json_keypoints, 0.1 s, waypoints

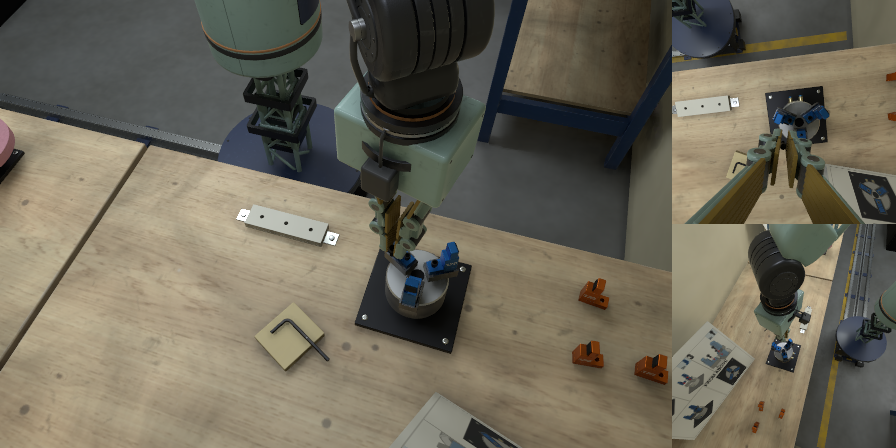R 511 -646 180, -1 1 -100, 97 -26 -1, 8. Camera 582 -992 778, -22 48 -85, 95 32 -6
{"arm": {"points": [512.2, -647.2, 300.2, 497.0, -642.8, 180.4, 524.2, -650.0, 180.0]}}

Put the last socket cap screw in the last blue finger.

{"arm": {"points": [542.4, -653.1, 273.1, 532.2, -652.9, 153.1, 552.6, -653.1, 153.1]}}
